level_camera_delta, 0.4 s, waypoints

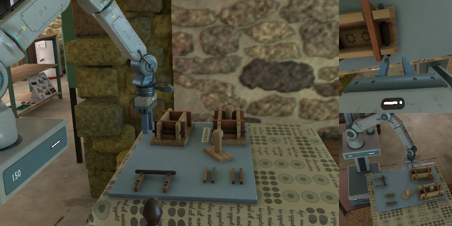R -89 448 1297, 0 100 0, -23 0 -97, 36. Camera 1249, -1 29 96, 100 3 0

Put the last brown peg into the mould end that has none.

R489472354500494500500
